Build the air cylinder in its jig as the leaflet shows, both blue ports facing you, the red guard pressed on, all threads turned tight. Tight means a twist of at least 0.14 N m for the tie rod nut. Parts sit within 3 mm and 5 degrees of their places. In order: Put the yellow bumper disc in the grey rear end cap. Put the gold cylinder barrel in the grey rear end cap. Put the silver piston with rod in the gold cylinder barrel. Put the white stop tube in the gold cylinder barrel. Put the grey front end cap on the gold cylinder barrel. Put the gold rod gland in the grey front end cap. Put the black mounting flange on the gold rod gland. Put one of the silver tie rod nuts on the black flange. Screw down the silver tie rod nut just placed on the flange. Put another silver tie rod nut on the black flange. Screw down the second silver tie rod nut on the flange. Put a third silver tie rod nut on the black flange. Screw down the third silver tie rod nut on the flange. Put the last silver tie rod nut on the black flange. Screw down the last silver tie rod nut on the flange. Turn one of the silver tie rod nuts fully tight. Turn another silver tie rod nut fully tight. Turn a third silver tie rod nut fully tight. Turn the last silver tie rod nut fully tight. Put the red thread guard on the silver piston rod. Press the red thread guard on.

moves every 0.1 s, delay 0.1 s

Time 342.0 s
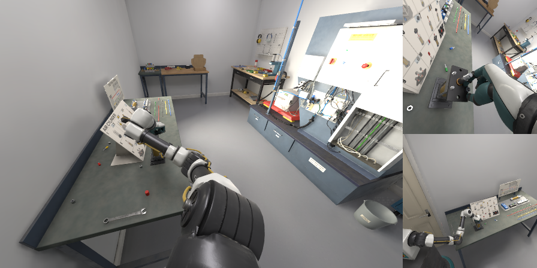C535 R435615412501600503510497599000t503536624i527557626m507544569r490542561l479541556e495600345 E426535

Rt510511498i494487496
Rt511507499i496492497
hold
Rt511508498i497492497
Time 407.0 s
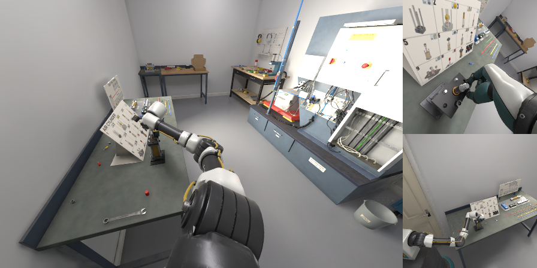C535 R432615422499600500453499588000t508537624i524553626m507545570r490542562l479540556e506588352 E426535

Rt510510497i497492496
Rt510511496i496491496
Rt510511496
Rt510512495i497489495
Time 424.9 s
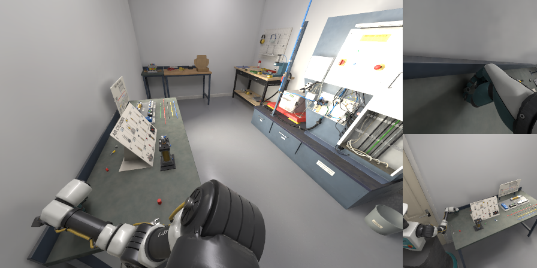C535 R366655330500600499410500544006t515531624i516560626m506544574r490540566l479539560e459621287 E426535

Rt500499500
Rt500504499i500495498l500500499
Rt501509497i501492496m500500497r500500497l500500498
Rt501513497i501490496l501500497
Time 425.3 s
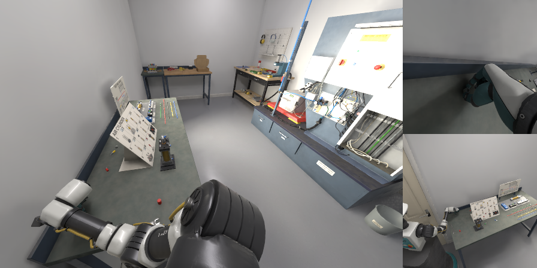C535 R366655330500600500410500544004t515531624i516556626m506544574r490540566l479539560e459621287 E426535

Rt501512497m500500497r500500497
Rm500500497r500500497l501501497
Ri502489496m500500497r500500497
Rm500500497l500500498
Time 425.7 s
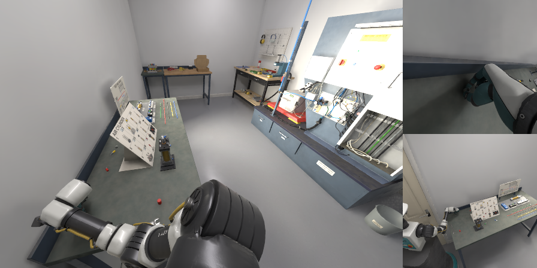C535 R366655330500600499410500544002t515533624i516556626m506544570r490540562l479539556e459621287 E426535

Rm500500497r500500497l500500498
hold
R501492499m500500497r500501497l500501498
R502485499
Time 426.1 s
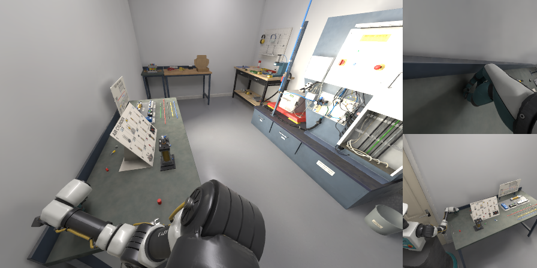C535 R366655330500600499410500544002t515533624i516556625m506544567r490540559l479539554e459621287 E426535

R506473504500498499500m500500497l500501498
R511464510500495499500
R520460520500490498500m500501498r499501499l500501499
R528462528500486497500
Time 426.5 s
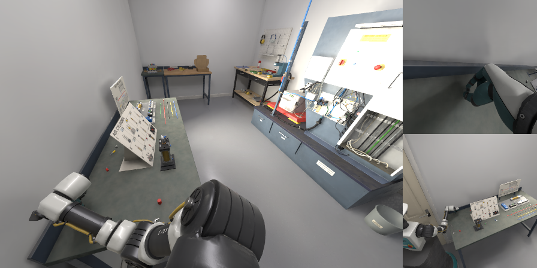C535 R368647332500600499409501542002t515533624i516556625m506544564r490541557l478541552e459620290 E426535

R533464533500483497500
R534466534501483497500r500502499
R534467533501483497500
R533467533501483497500
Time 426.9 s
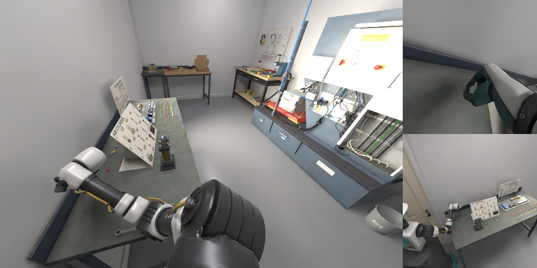C535 R381632346505600501402504519003t515533624i516556625m506545563r490543556l478541551e466617312 E426535

R533468534500483497500
R533470535500484498500
R534471536500484498500
R535472538500484499500
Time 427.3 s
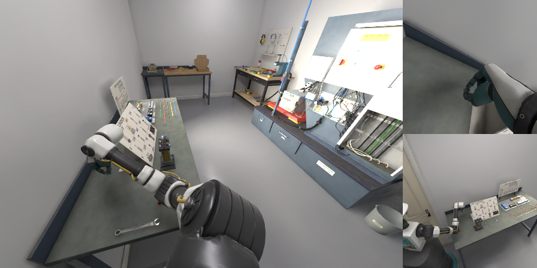C535 R394620360507600504400508496003t515533624i516556625m506545563r490543556l478541551e478608333 E426535

R535474539500484499500
R534477539500485500500
R533480541500485501500
R533484543499486501500
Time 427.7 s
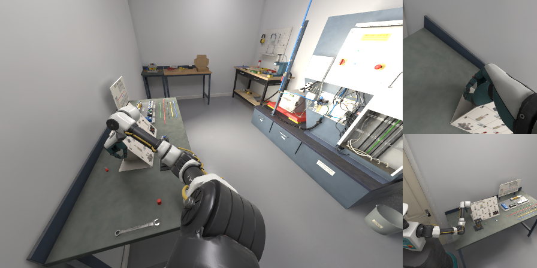C535 R408611376507600506404509475003t515533624i516556625m506545563r490543556l478541551e490593348 E426535

R534490545498488502500
R534496545497489503500
R535499545497491503500
R537500542497492503500
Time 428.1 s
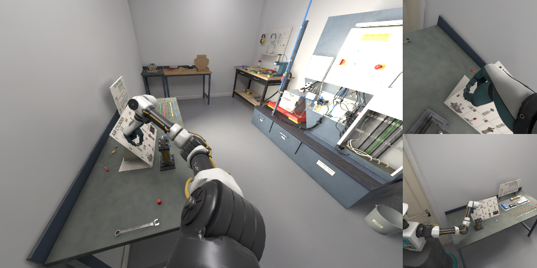C535 R421608394503600504409505459003t515533624i516556625m506545563r490543556l478541551e494582354 E426535

R538501534497494502500
R538503526497496502500
R530502515498499501500
R521501506
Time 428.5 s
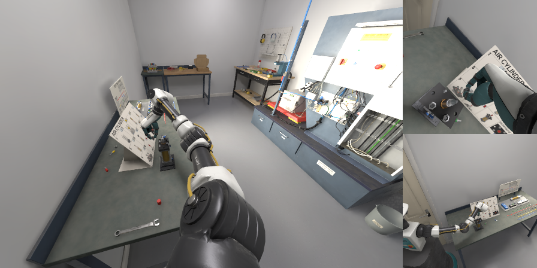C535 R434609407500600499412500453003t515533624i516556625m506545563r490543556l478541551e495577355 E426535

R511499500
hold
hold
hold
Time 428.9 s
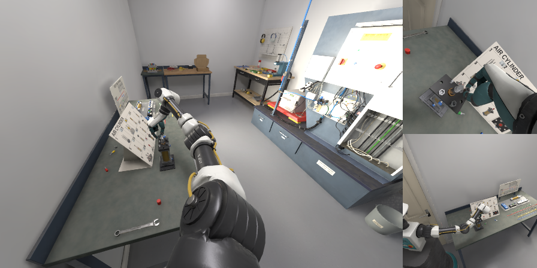C535 R439610409500600499412499453003t515533624i516556625m506545563r490543556l478541551e498575356 E426535

R500499497500501500500
hold
hold
hold
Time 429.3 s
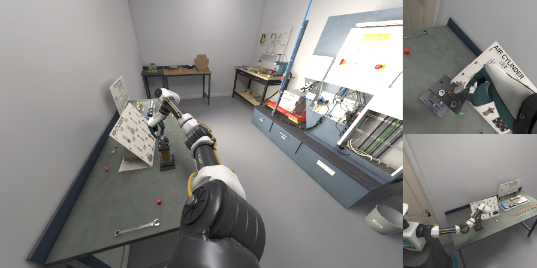C535 R439610409500600498411499454003t515533624i516556625m506545563r490543556l478541551e498576356 E426535

R501498498i501490497
hold
R502500497
R502502496501500500500
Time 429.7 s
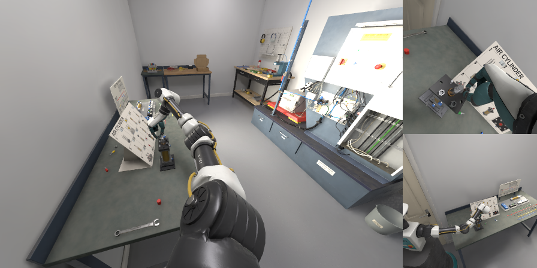C535 R439610409500600498411499454003t515533624i516556626m506545563r490543556l478541551e498576356 E426535

R502504495
R502504495501499501500
R502505496501500501500
R502504497
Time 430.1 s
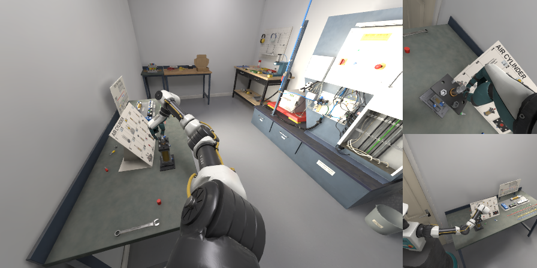C535 R439612408499600500412499453003t515533624i516556626m506545563r490543556l478541551e502576356 E426535

R501504498
R501503498
hold
hold
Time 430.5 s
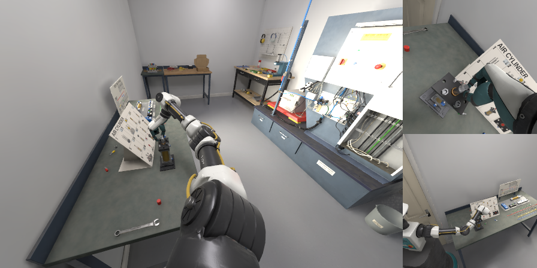C535 R439614408499600500412499453003t515533624i516556626m506545563r490543556l478541551e503577356 E426535

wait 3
R501499497
hold
hold
Rt501511497m500500501
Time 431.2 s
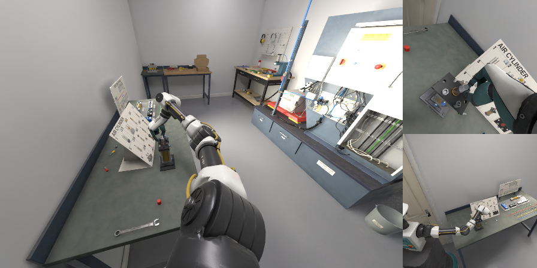C535 R439614408499600500412499453002t515533624i516556626m506545563r490543556l478541551e503577356 E426535

Rt500500499i500500499m500500502r500499501l500500501
Rt500495500i501505500r500499502l500499502
Rt497496500i503504500m500500503r500499503
R501498497t493499500i507501500l501499502
Rt489503500i509497500m500500502r500500502l501500502
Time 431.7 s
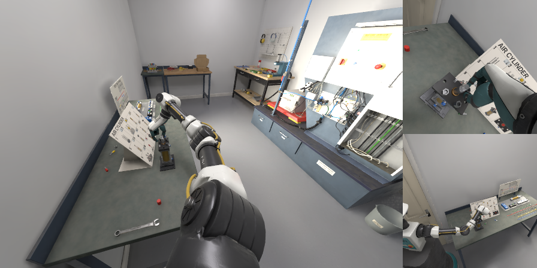C535 R439614408499600500412499453008t513530624i518560626m506545566r490542558l478540553e503577356 E426535

Rt490505500i509495500m500500502
R501498498t496507500i504494500r500500501
Rt504509499i498491498r500500501l500500501
Rt510512498i494487496
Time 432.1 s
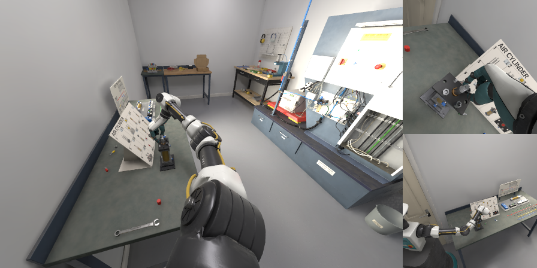C535 R439614408499600500412499453000t503535624i527555626m506545568r490542560l479540555e503577356 E426535

Rt512508499i495491497m500500501r500500501l500500501
hold
Ri496493497
Rt510508498
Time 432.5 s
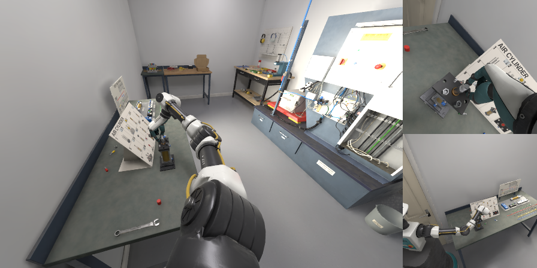C535 R440614408499600500412499453000t508536624i523553626m506545569r490542561l478540556e503577356 E426535

Rt510509497i496491496
Rt510511496
Ri497490496
Rt509513496m500500501l501500501
